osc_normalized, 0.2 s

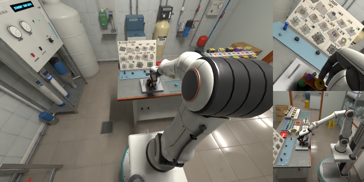R 605 -64 86, 6 -1 -100, 100 1 6, 18, tips 24 40 155, 24 96 157, 9 62 106, -14 57 94, -31 56 85. Base. Camera 18 149 671, 63 -7 -77, -11 -99 0

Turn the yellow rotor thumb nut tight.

[0.014, -0.105, 0.002, 0.000, 0.000, 0.000, 0.77, 0.000, 0.000, 0.000, 0.000, 0.000, 0.000, 0.000, 0.000, 0.000, 0.000, 0.000, 0.000, 0.000, 0.000, 0.000, 0.002, -0.001, -0.002]
